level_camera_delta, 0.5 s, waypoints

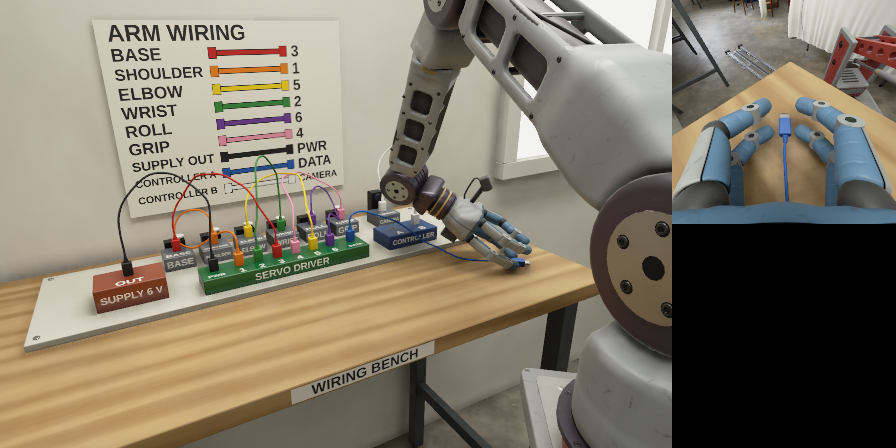R 330 347 790, 82 52 -26, -30 0 -95, 26, tips 18 -21 147, 18 21 147, -18 21 147, -18 -21 147. Camera 376, -1 34 94, 100 4 0

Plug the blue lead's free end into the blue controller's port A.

R500501500500500500488t500507500i500495500m500495500r500505500
